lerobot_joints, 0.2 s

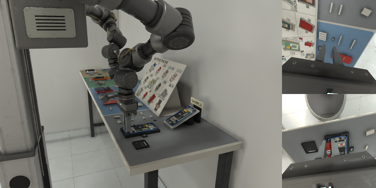R joints 71 -13 -127 102 -62 -25 -161, 276 11 43, 1 0 -100, -12 99 0, 15. L joints 76 58 -123 136 -54 -57 -114, 338 348 133, 35 5 -94, -94 1 -35, 22. Torso joints 936. Base. Camera 106 -773 430, 27 92 -29, 96 -28 0
{"right_j1.pos": 71.0, "right_j2.pos": -12.8, "right_j3.pos": -127.2, "right_j4.pos": 102.5, "right_j5.pos": -61.6, "right_j6.pos": -25.3, "right_j7.pos": -161.5, "right_grip.pos": 13, "left_j1.pos": 75.8, "left_j2.pos": 57.5, "left_j3.pos": -123.5, "left_j4.pos": 136.5, "left_j5.pos": -54.0, "left_j6.pos": -57.1, "left_j7.pos": -113.8, "left_grip.pos": 20, "t1.pos": 935.7, "forward.pos": 0.0, "left.pos": 0.0, "turn_left.pos": 0.0}

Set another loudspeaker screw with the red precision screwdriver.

{"right_j1.pos": 71.0, "right_j2.pos": -12.9, "right_j3.pos": -127.5, "right_j4.pos": 102.5, "right_j5.pos": -61.2, "right_j6.pos": -25.3, "right_j7.pos": -163.2, "right_grip.pos": 0, "left_j1.pos": 75.8, "left_j2.pos": 57.5, "left_j3.pos": -123.5, "left_j4.pos": 136.5, "left_j5.pos": -54.1, "left_j6.pos": -57.2, "left_j7.pos": -113.6, "left_grip.pos": 20, "t1.pos": 935.6, "forward.pos": 0.0, "left.pos": 0.0, "turn_left.pos": 0.0}
